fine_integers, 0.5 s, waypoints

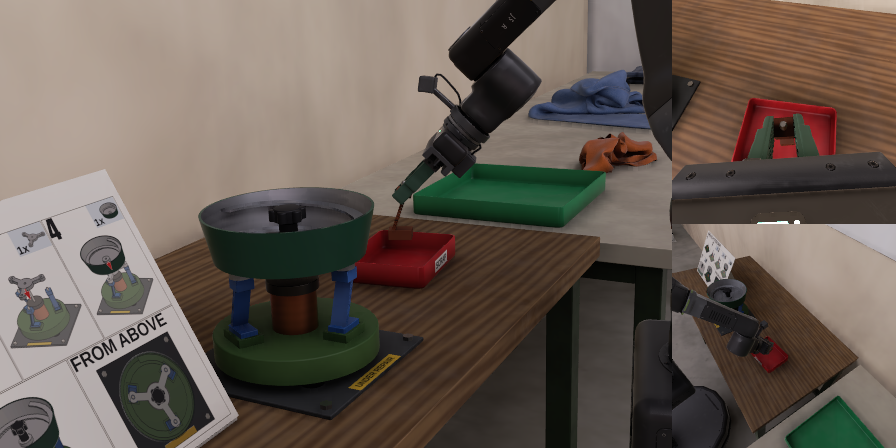R 512 -261 122, 70 10 -71, 13 -99 -1, 22. Base. Camera 174 1063 465, 31 -91 -27, -95 -31 -6
51192,-26100,12231,-28470,-1824,-11786,2163,0,0,0

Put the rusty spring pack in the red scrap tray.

51174,-26047,8021,-28489,-1843,-11840,0,-3,15,1
